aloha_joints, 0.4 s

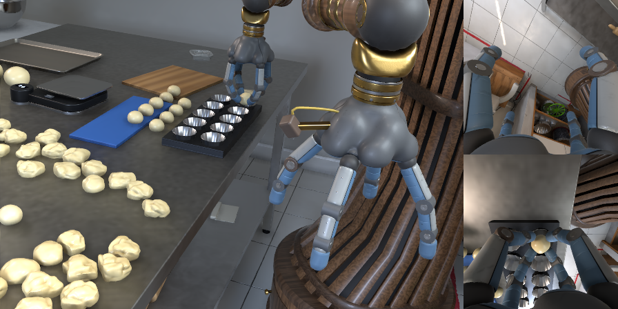R joints 77 38 -124 118 31 -93 -46, 426 -154 53, 0 0 -100, -22 98 0, 35, tips 0 -28 178, 27 0 178, 0 27 178, -26 0 178. L joints -1 49 79 87 -48 -97 56, 533 677 165, 0 0 -100, 71 -71 0, 195, tips 0 110 179, 110 0 179, 0 -110 179, -110 0 179. Torso joints 517. Base. Camera 887 1231 543, -27 -86 -42, -96 26 9
[-0.017, 0.856, 1.370, 1.525, -0.841, -1.690, 0.969, 1.00, 0.000, 0.110, 0.179, 0.110, 0.000, 0.179, 0.000, -0.110, 0.179, -0.110, 0.000, 0.179, 1.340, 0.669, -2.168, 2.053, 0.535, -1.625, -0.810, 0.18, 0.000, -0.028, 0.178, 0.027, 0.000, 0.178, 0.000, 0.027, 0.178, -0.026, 0.000, 0.178, 0.517, 0.000, 0.000, 0.000]

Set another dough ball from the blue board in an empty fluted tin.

[-0.016, 0.856, 1.370, 1.525, -0.841, -1.690, 0.969, 1.00, 0.000, 0.110, 0.179, 0.110, 0.000, 0.179, 0.000, -0.110, 0.179, -0.110, 0.000, 0.179, 1.335, 0.674, -2.148, 2.080, 0.549, -1.653, -0.805, 0.32, 0.000, -0.041, 0.179, 0.040, 0.000, 0.179, 0.000, 0.041, 0.179, -0.040, 0.000, 0.179, 0.517, 0.000, 0.000, 0.000]
